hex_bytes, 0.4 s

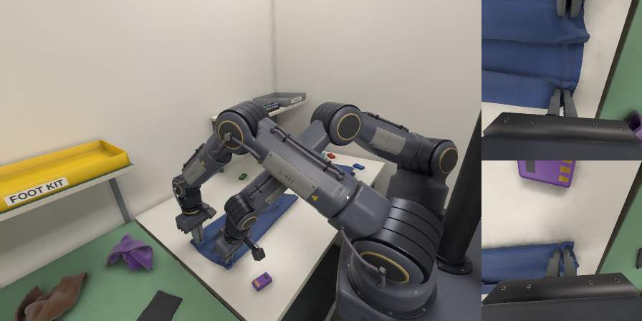R -91 543 499, -27 93 24, -66 0 -75, 7. L -198 546 588, -1 100 0, -66 -1 -75, 6. Base. Camera 563, -4 41 91, 100 9 0

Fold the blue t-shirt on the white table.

77A7BE6A07E07F480FEFF8037B8689800800800FDF800800800
